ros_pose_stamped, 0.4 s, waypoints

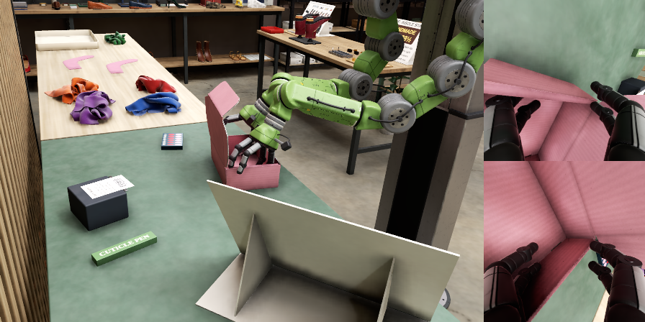R 567 -264 60, 59 -26 -76, 56 -55 62, 79, tips 18 -48 147, 18 47 147, -18 48 146, -18 -48 146. L 618 -50 59, 53 3 -85, 82 22 52, 81, tips 18 48 147, 18 -49 147, -18 -48 146, -18 52 145. Base. Camera 1178 936 637, -43 -79 -43, -88 47 4
right_pose: {position: {x: 0.5674, y: -0.2636, z: 0.0602}, orientation: {x: 0.852, y: 0.396, z: 0.226, w: 0.259}}
right_gripper: {position: 0.0793}
right_thumb: {thumb_x: 0.0182, thumb_y: -0.0479, thumb_z: 0.1466}
right_index: {index_x: 0.0184, index_y: 0.0474, index_z: 0.1470}
right_middle: {middle_x: -0.0184, middle_y: 0.0482, middle_z: 0.1464}
right_ring: {ring_x: -0.0184, ring_y: -0.0475, ring_z: 0.1462}
left_pose: {position: {x: 0.6177, y: -0.0504, z: 0.0594}, orientation: {x: 0.598, y: 0.752, z: 0.184, w: 0.207}}
left_gripper: {position: 0.0807}
left_thumb: {thumb_x: 0.0183, thumb_y: 0.0482, thumb_z: 0.1466}
left_index: {index_x: 0.0184, index_y: -0.0485, index_z: 0.1467}
left_middle: {middle_x: -0.0184, middle_y: -0.0480, middle_z: 0.1464}
left_ring: {ring_x: -0.0184, ring_y: 0.0520, ring_z: 0.1454}
base: {forward: 0.0000, left: 0.0000, turn_left: 0.000}

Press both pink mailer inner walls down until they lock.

right_pose: {position: {x: 0.5641, y: -0.2656, z: 0.0440}, orientation: {x: 0.865, y: 0.420, z: 0.162, w: 0.219}}
right_gripper: {position: 0.0718}
right_thumb: {thumb_x: 0.0182, thumb_y: -0.0478, thumb_z: 0.1467}
right_index: {index_x: 0.0184, index_y: 0.0477, index_z: 0.1470}
right_middle: {middle_x: -0.0184, middle_y: 0.0485, middle_z: 0.1464}
right_ring: {ring_x: -0.0184, ring_y: -0.0443, ring_z: 0.1462}
left_pose: {position: {x: 0.6121, y: -0.0467, z: 0.0347}, orientation: {x: 0.607, y: 0.757, z: 0.168, w: 0.174}}
left_gripper: {position: 0.0657}
left_thumb: {thumb_x: 0.0183, thumb_y: 0.0486, thumb_z: 0.1465}
left_index: {index_x: 0.0184, index_y: -0.0394, index_z: 0.1465}
left_middle: {middle_x: -0.0184, middle_y: -0.0483, middle_z: 0.1464}
left_ring: {ring_x: -0.0184, ring_y: 0.0099, ring_z: 0.1404}
base: {forward: 0.0001, left: 0.0001, turn_left: 0.001}
